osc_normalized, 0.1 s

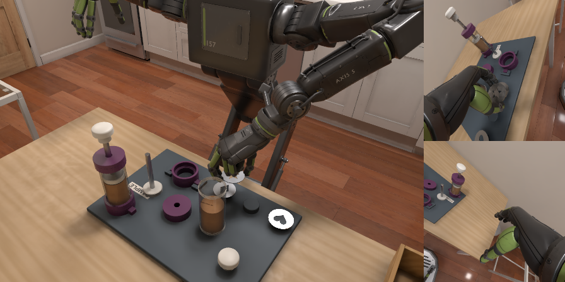R 356 -208 323, -1 0 -100, 100 0 -1, 96, tips 15 -12 123, 21 106 124, 4 106 125, -13 107 122, -28 104 102. L 423 225 75, 2 -2 -100, -69 72 -2, 49, tips 15 -13 124, 24 -77 126, 6 -78 125, -10 -41 59, -21 -40 54. Base. Camera 935 500 615, -66 -43 -61, -55 84 0

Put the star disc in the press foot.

[0.000, 0.000, 0.000, 0.000, 0.000, 0.000, -1.00, 0.000, 0.000, 0.000, 0.000, 0.000, 0.000, 0.000, 0.000, 0.000, 0.000, 0.000, 0.000, 0.000, 0.000, 0.000, 0.001, -0.116, 0.018, 0.000, 0.000, 0.000, 0.28, 0.000, 0.000, 0.000, 0.000, 0.000, 0.000, 0.000, 0.000, 0.000, 0.000, 0.000, 0.000, 0.000, 0.000, 0.000, 0.000, 0.000, 0.000]
